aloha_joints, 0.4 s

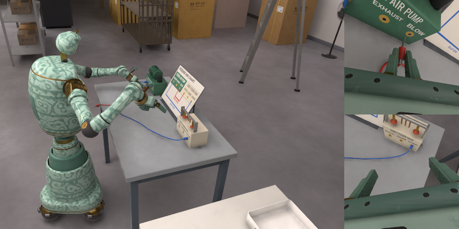R joints -18 73 68 102 -126 109 -66, 412 -576 295, 68 9 -73, 39 -88 25, 110. L joints 61 30 -52 83 -148 56 28, 685 134 67, 68 -41 -61, -15 -89 42, 15. Torso joints 302. Base. Camera -231 -1730 1072, 47 72 -52, 85 -52 5
[1.056, 0.531, -0.914, 1.454, -2.581, 0.982, 0.493, 0.13, -0.307, 1.279, 1.178, 1.776, -2.194, 1.895, -1.151, 1.00, 0.302, 0.000, 0.000, 0.000]

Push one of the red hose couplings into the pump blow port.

[1.075, 0.452, -0.930, 1.375, -2.630, 0.975, 0.519, 0.00, -0.307, 1.279, 1.178, 1.775, -2.194, 1.895, -1.151, 1.00, 0.302, 0.000, 0.000, 0.000]
